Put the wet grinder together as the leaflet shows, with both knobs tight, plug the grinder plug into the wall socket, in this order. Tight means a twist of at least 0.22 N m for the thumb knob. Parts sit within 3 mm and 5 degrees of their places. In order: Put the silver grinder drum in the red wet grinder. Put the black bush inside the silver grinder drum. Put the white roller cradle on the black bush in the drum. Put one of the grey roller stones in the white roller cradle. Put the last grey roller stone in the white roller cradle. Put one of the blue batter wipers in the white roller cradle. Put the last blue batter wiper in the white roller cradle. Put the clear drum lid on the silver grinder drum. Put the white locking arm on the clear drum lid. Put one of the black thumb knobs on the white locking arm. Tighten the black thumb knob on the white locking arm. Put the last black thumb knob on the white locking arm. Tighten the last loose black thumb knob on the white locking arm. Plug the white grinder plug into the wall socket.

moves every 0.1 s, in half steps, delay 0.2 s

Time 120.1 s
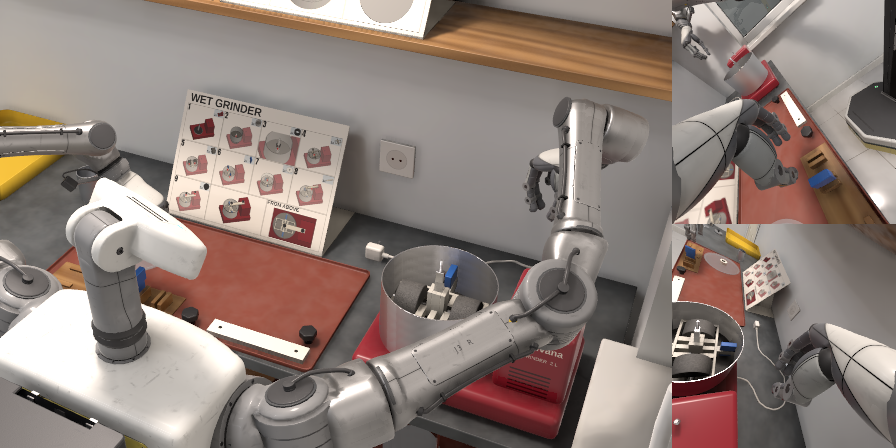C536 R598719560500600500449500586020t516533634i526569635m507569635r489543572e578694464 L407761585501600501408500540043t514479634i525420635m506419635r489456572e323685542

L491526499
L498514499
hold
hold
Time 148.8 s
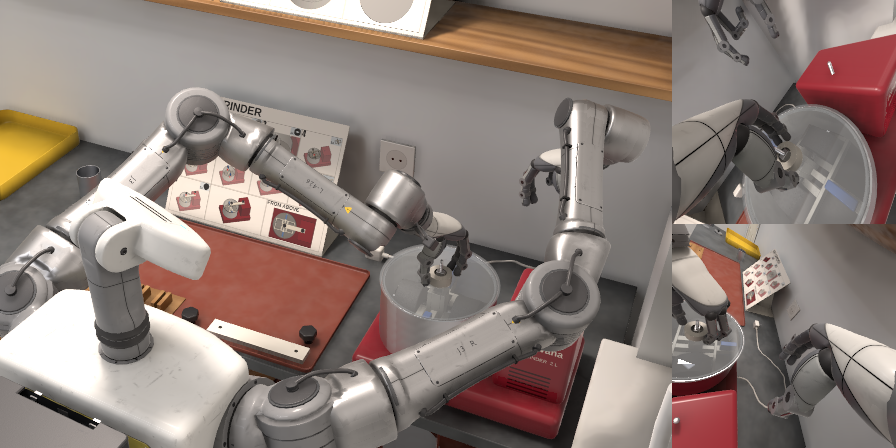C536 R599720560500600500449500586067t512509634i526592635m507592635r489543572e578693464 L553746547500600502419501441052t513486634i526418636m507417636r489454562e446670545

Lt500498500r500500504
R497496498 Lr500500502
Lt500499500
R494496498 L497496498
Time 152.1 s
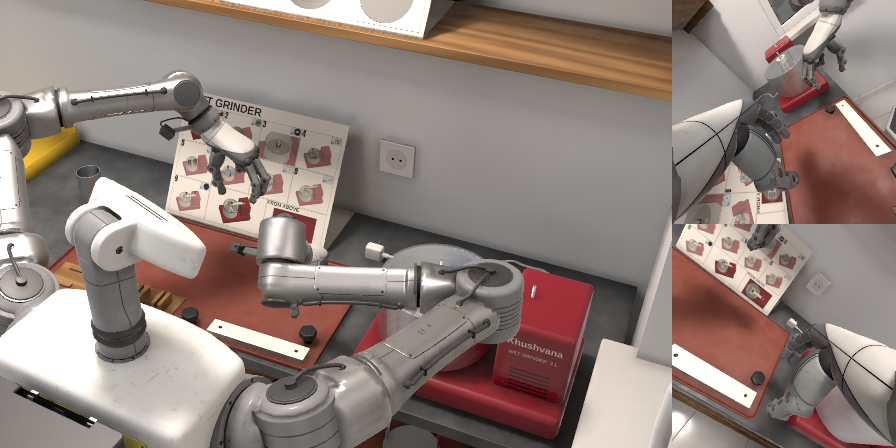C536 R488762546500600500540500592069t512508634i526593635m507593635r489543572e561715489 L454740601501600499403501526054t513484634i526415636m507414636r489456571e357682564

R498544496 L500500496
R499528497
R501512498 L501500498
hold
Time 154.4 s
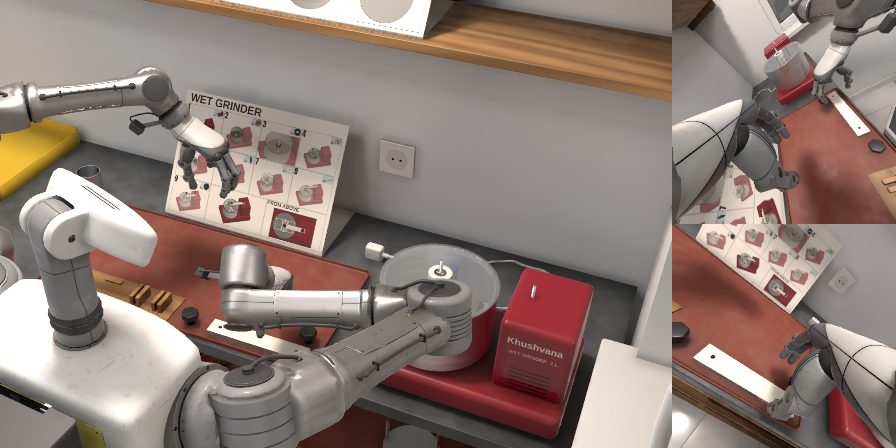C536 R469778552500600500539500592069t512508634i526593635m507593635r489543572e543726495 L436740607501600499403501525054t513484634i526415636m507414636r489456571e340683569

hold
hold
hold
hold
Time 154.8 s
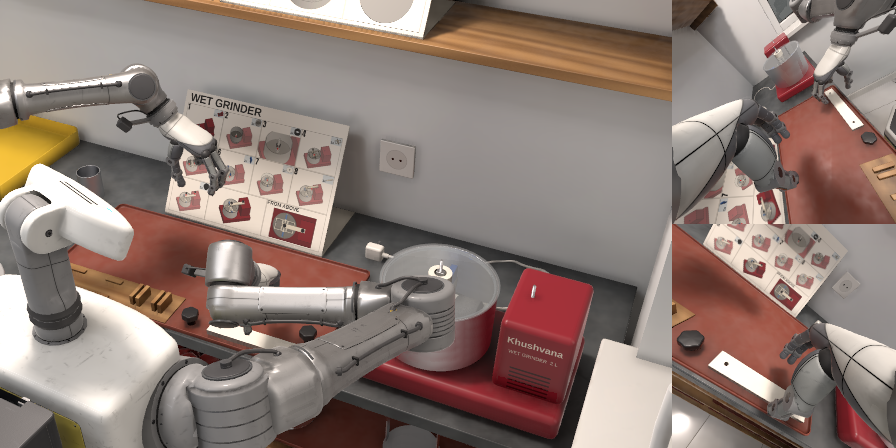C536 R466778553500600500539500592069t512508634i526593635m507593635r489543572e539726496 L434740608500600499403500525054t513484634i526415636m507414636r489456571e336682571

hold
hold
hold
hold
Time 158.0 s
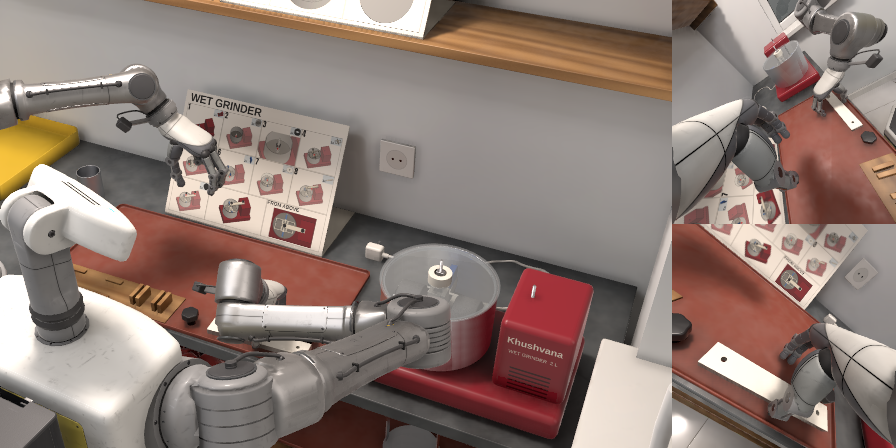C536 R468793560500600500539500592069t512508634i526593635m507593635r489543572e537735495 L432740609500600499403501525054t513484634i526415636m507414636r489456571e336683571

R497500491
R498504492
R499506494
R500504496
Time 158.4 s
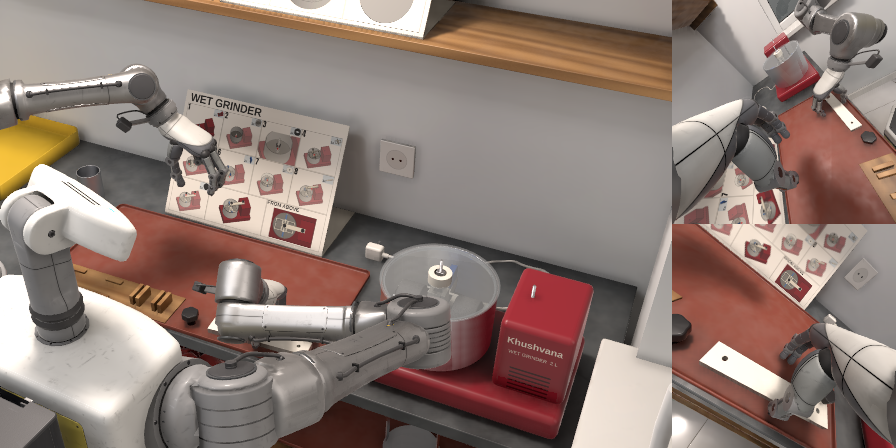C536 R468793559500600500539500592069t512508634i526593635m507593635r489543572e537735495 L432740609500600499403501525054t513484634i526415636m507414636r489456571e335682571

hold
hold
hold
R500500496t500502500i500496500m500496500
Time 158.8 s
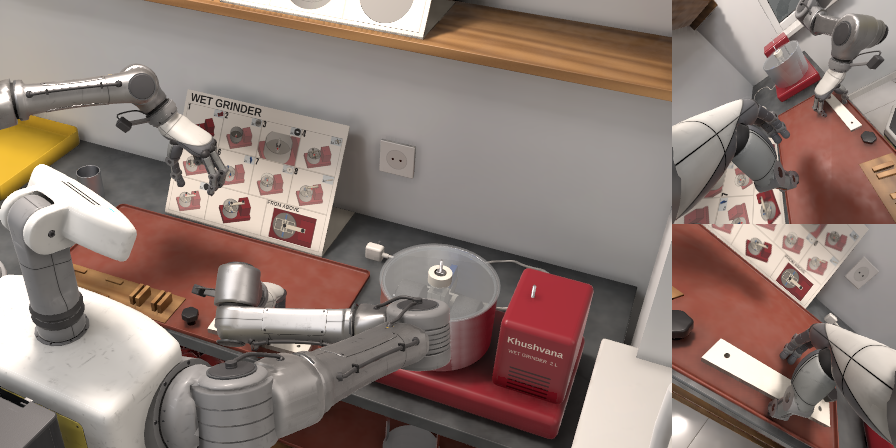C536 R468794559500600500539500592069t512508634i526593635m507593635r489543572e537736495 L432740609500600499403501525054t513484634i526415636m507414636r489456571e335682571

R500500493t501503500i500495500m500495500
R500498493t501504500i500495500
R500498493500502500500i500495500m500495500
R498498492t501504500i500495500m500495500
R498498492t501504500i500495500m500495500
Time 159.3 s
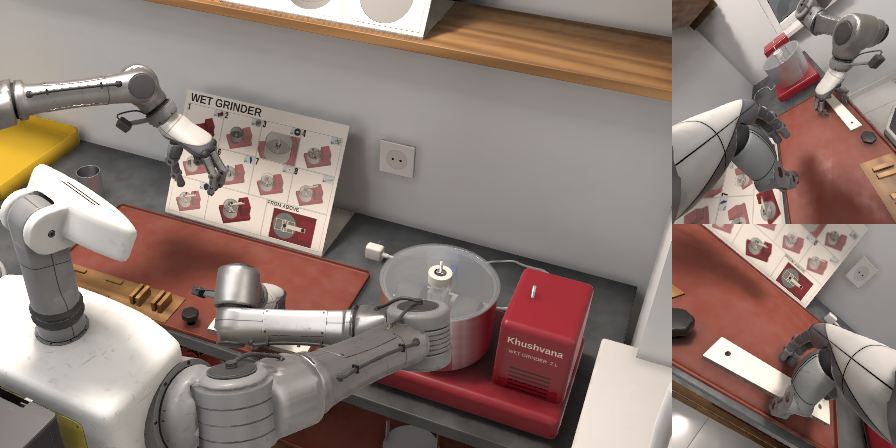C536 R467794558500600500539500592061t512512634i526588635m507589635r489543572e537736494 L432740609500600499403501525054t513484634i526415636m507414636r489456571e335683571

R498498492t501504500i500495500m500495500
R498498492t501504500i500495500m500495500
R498498492t501504500i500495500m500495500
Rt501504500i500495500m500495500
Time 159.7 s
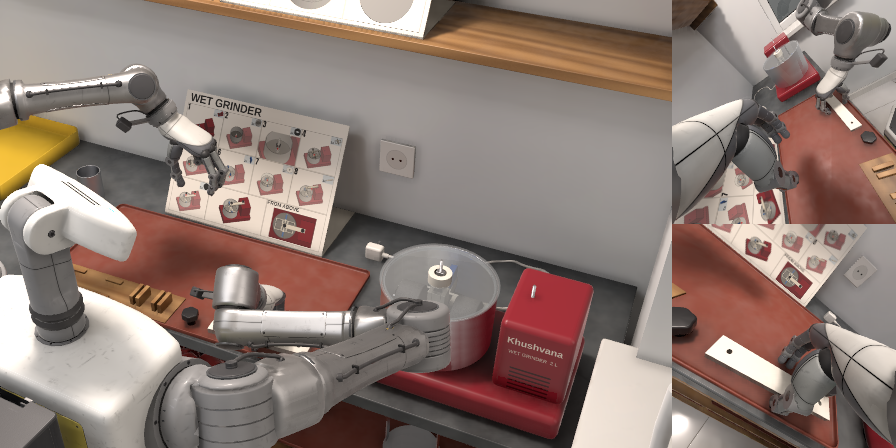C536 R467794557500600500540500592050t513516634i526582635m507582635r489543572e537737494 L432740609500600499403501525054t513484634i526415636m507414636r489456571e335683571

R500498496t501504500i500495500m500495500
Rt501504500i500495500m500495500
Rt501505500i500495500m500495500
Rt501505500i500495500m500495500
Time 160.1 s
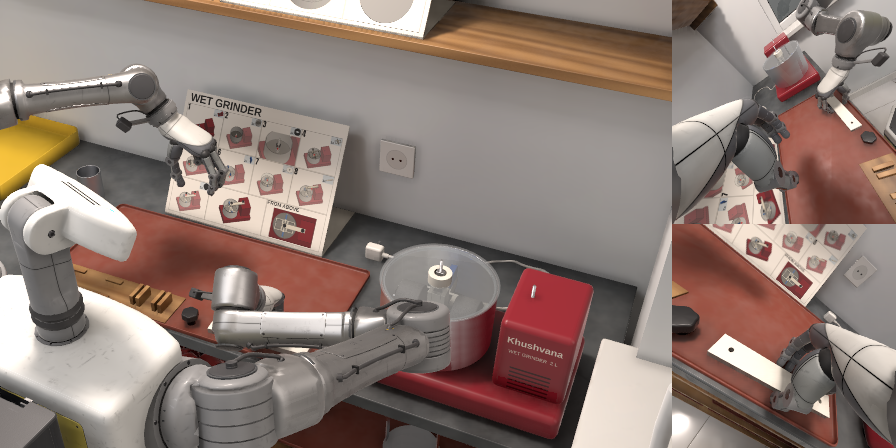C536 R467794556500600500540500592039t514521634i526576635m507576635r489543572e537737494 L432740609500600499403501525054t513484634i526415636m507414636r489456571e335683571

Rt501505500i500495500m500499500
Rt500503499i500498499m500498499
Rt501511498i499496499m499495498r500500498
Rt502519496i499492498m499491497r500500497
Rt502521495i499491498m499490497r500500497
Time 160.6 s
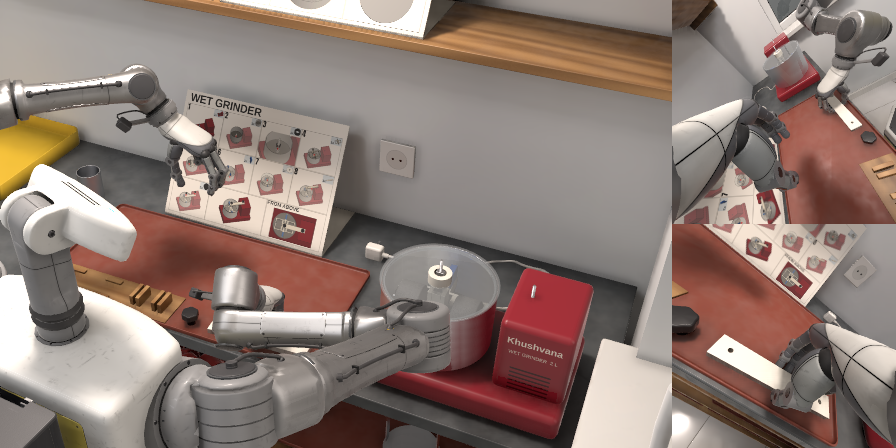C536 R467794556500600500540500592033t514523634i526572636m507573636r489543572e537737494 L432740609500600499403501525054t513484634i526415636m507414636r489456571e335683571

Rt502521495i499489497m500489496r500500497
Rt502521495r500500497
Rt501521495r500500497
Rt501521495r500501497
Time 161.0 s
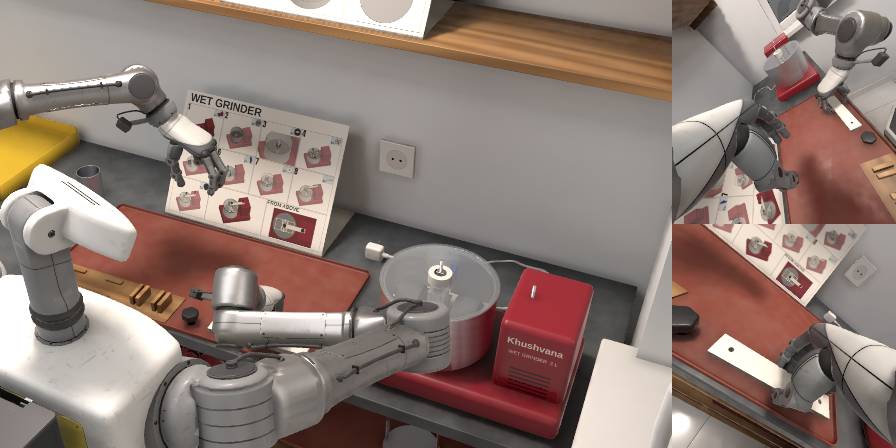C536 R467794556500600500540500592031t514525634i526571636m507572635r489543568e537737494 L432740609500600499403501525054t513484634i526415636m507414636r489456571e335683571

Rt502521494r500501497
R500498496t501521494r500501497
R499496494t501521495r500501497
R499494494t501521495
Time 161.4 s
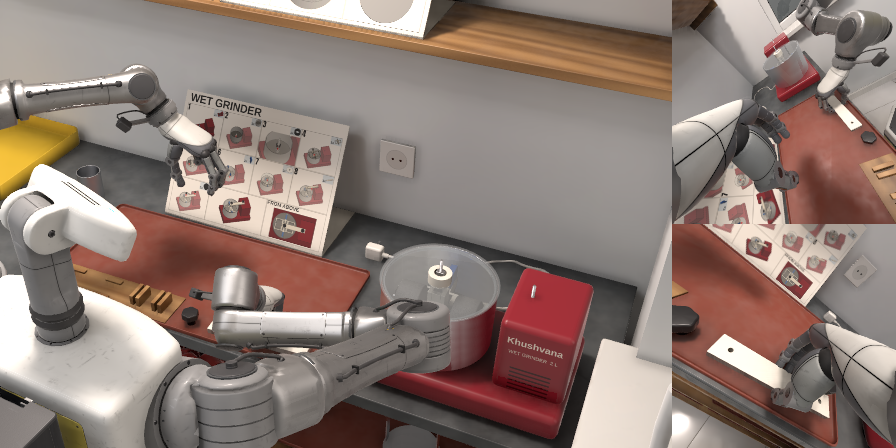C536 R467794556500600500540500592031t514525634i526571635m507572635r489544564e537737494 L432740609500600499403501525054t513484634i526415636m507414636r489456571e335683571

R499488494t501521495r500501498e502486504
R499484494t501521495r500501499e502484504
R499472494t501521495r500501499
R502456497t501521495
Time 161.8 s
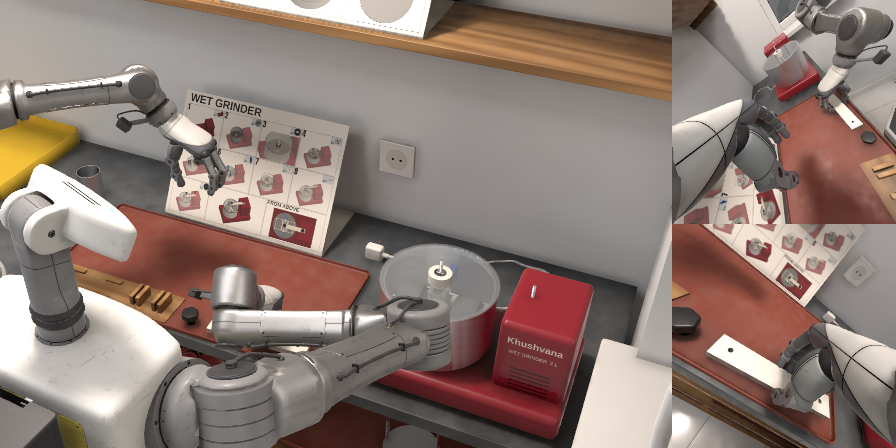C536 R466793556500600500540500592031t514525634i526571635m507572635r489545561e537736494 L432740609500600499403501525054t513484634i526415636m507414636r489456571e335683571

R510436499t501521495
R521420501t501521495
R536408504t501521495e528430490
R551400507t501521495
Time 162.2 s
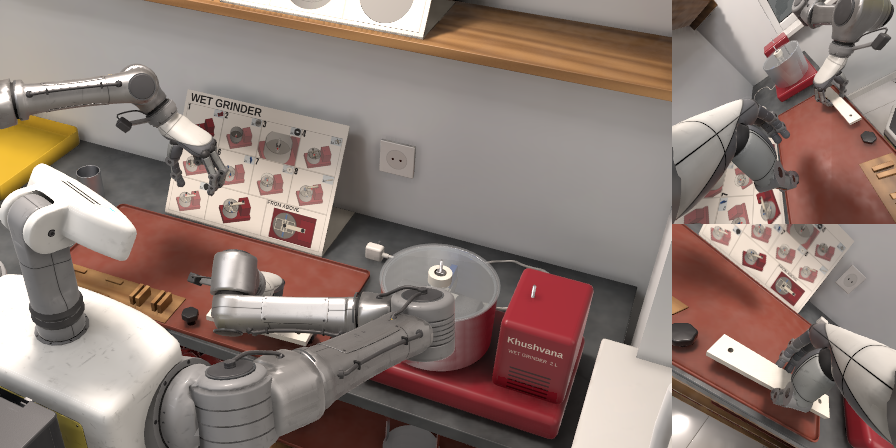C536 R468782556500600500540500592031t514525634i526571635m507572635r489546560e538731495 L432740609500600499403501525054t513484634i526415636m507414636r489456571e335682571

R564396508t501521495
R573392509t501521495
R580392509t501521495
R584396507t501521495e535428446
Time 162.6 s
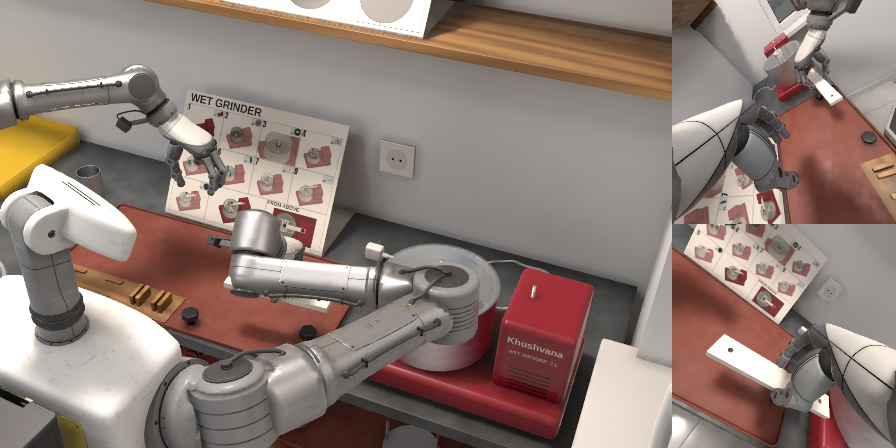C536 R479762557500600500540500592031t514525634i526571635m507572635r489546560e546716490 L432740609500600499403501525054t513484634i526415636m507414636r489456571e335683571

R592406502t501521495e536434437
R598416496t501521495
R609432487t501521495
R617450478501502498500t501521495
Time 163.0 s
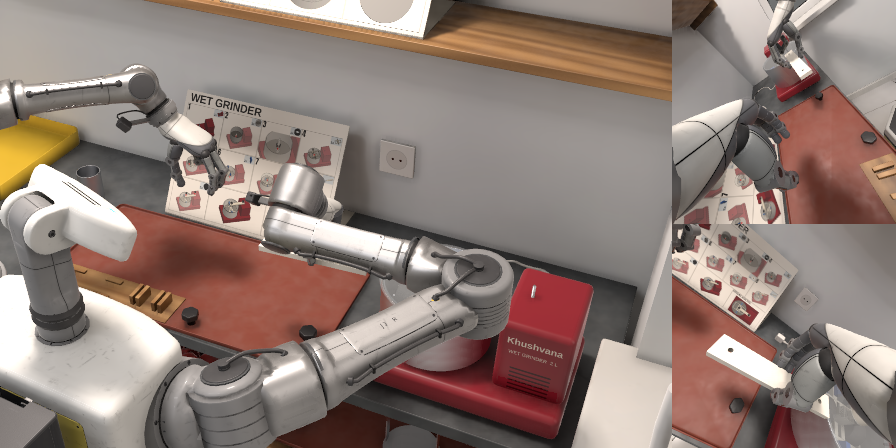C536 R498741559500600500540500592031t514525634i526571635m507572635r489546560e554701478 L432740609500600499403501525054t513484634i526415636m507414636r489456571e335682571

R622468470t501521495
R624482463t501521495
R626490460t501521495e522492407
R627494458t501521495e517490408
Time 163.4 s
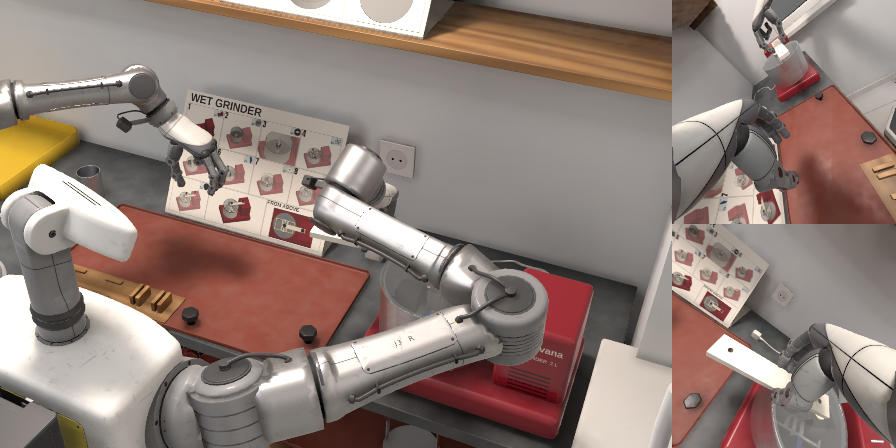C536 R523732554500600500540500592031t514525634i526571635m507572635r489546560e562695459 L433740609500600499403501525054t513484634i526415636m507414636r489456571e335682571

R624498459500502500500t501521495e511492417
R622498460t501521495
R615500462t501521495
R604502465t501521495
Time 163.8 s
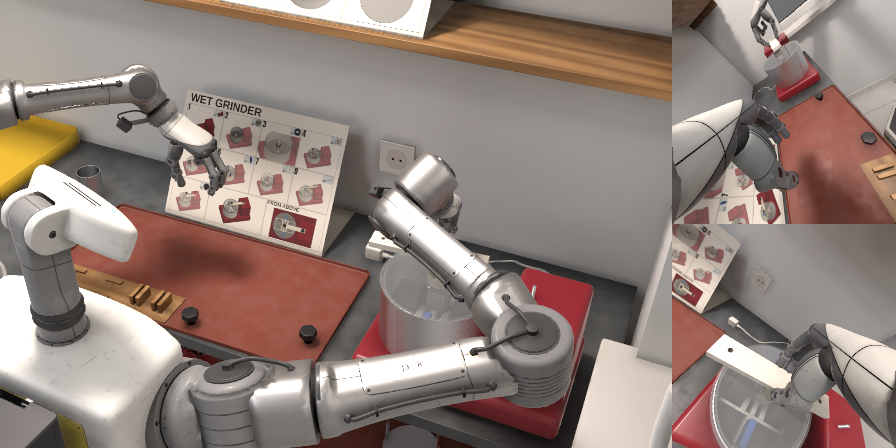C536 R550731546500600500541500591031t514525634i526571635m507572635r489546560e566693439 L433740608500600499403501525054t513484634i526415636m507414636r489456571e335683571

R580504473t501521495
R552504482t501521495
R525504490t501521495
R508502495t501521495
